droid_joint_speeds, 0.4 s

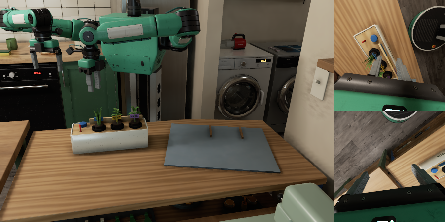R joints 108 50 -92 111 -75 97 -118, 524 -226 271, 0 0 -100, 0 100 0, 110. L joints 111 19 -104 91 -71 83 -30, 593 30 231, 1 0 -100, -99 13 -1, 36. Torso joints 646. Base. Camera 1609 607 643, -88 -24 -41, -27 96 2

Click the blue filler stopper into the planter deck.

[0.00, 0.00, 0.00, 0.00, 0.00, 0.00, 0.00, 0.00, 0.02, 0.07, 0.01, 0.14, -0.01, -0.01, 0.07, 0.67, 0.000, 0.000, 0.000, 0.000]
